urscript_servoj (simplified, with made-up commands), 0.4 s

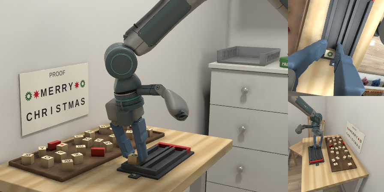R joints -28 39 95 -9 58 -55, 516 224 38, -12 -21 -97, -99 4 12, 24. Torso joints 120. Camera 57 1133 394, 44 -88 -20, -89 -45 1
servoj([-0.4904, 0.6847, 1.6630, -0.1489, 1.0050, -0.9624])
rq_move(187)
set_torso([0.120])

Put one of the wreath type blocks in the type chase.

servoj([-0.4954, 0.6968, 1.6593, -0.1482, 0.9965, -0.9566])
rq_move(211)
